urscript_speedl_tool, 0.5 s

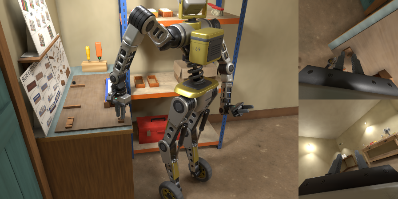R 610 723 1231, 43 -49 -76, -78 22 -59, 40. L -146 614 988, 0 100 0, -81 0 59, 22. Base. Camera 1504, 0 47 88, 100 1 0

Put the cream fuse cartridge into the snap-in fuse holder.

speedl(in_tool([0.000, 0.000, 0.000, 0.00, 0.00, 0.00]), a=5) # right
rq_move(162) # right
speedl(in_tool([0.000, -0.001, -0.012, 0.00, 0.00, 0.00]), a=5) # left
rq_move(255) # left
set_base([0.000, 0.000, 0.000])
